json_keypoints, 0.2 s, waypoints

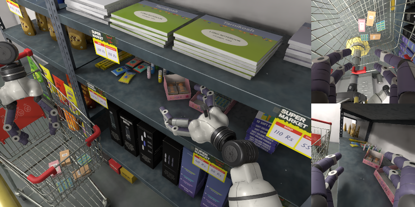R 817 216 950, 31 94 -16, 93 -27 27, 155, tips 29 -90 235, 29 90 235, -29 90 235, -29 -90 235. L 323 589 882, -13 -39 -91, 95 -31 0, 82, tips 29 53 234, 29 -54 235, -29 -54 235, -29 55 235. Camera 204 -218 1622, 53 52 -67, 69 -72 -1
{"right": {"points": [779.2, 103.9, 969.2, 736.0, 239.4, 926.8, 897.8, 193.1, 973.2], "thumb": [29.5, -90.0, 234.9], "index": [29.5, 90.2, 234.9], "middle": [-29.5, 90.2, 234.9], "ring": [-29.5, -89.8, 234.9]}, "left": {"points": [338.5, 635.2, 991.9, 371.1, 572.8, 882.3, 274.5, 604.3, 882.7], "thumb": [29.5, 53.0, 234.5], "index": [29.5, -54.2, 234.8], "middle": [-29.5, -54.2, 234.8], "ring": [-29.5, 54.6, 234.8]}}

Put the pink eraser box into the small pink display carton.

{"right": {"points": [779.4, 104.1, 969.1, 736.1, 239.6, 926.7, 898.0, 193.3, 973.1], "thumb": [29.5, -90.3, 234.9], "index": [29.5, 90.5, 234.9], "middle": [-29.5, 90.5, 234.9], "ring": [-29.5, -90.1, 234.8]}, "left": {"points": [334.7, 634.0, 940.7, 364.2, 571.8, 831.7, 274.7, 601.0, 831.4], "thumb": [29.5, 52.0, 234.5], "index": [29.5, -53.2, 234.8], "middle": [-29.5, -53.2, 234.8], "ring": [-29.5, 53.6, 234.8]}}
